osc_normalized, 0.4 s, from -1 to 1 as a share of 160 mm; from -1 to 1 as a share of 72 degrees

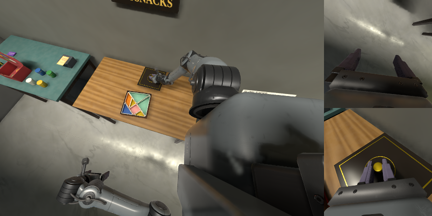R 345 -719 873, 62 -53 -58, -65 -76 0, 27. L 514 114 1049, 7 -6 -100, -100 -6 -6, 94. Base. Head -83 69. Camera 166 -55 1763, 4 -36 -93, -99 -12 0

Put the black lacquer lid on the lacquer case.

[0.077, 0.233, 0.224, 0.000, -0.003, 0.014, 0.98, 0.000, 0.000, 0.000, 0.000, 0.000, 0.000, -1.00, 0.000, 0.000, 0.000, 0.000, 0.000]
